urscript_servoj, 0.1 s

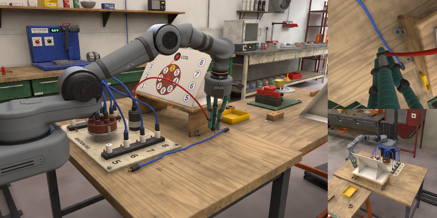R joints 7 3 58 51 -14 81 129, 727 -60 76, 8 14 -99, -27 96 12, 20. Torso joints 732. Base. Camera -45 -748 446, 58 76 -29, 79 -61 -1
servoj([0.1213, 0.0471, 1.0168, 0.8856, -0.2364, 1.4068, 2.2479])
rq_move(216)
set_torso([0.732])
set_base([0.000, 0.000, 0.0000])

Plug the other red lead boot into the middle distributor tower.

servoj([0.1249, 0.0423, 1.0115, 0.8597, -0.2543, 1.4502, 2.2390])
rq_move(255)
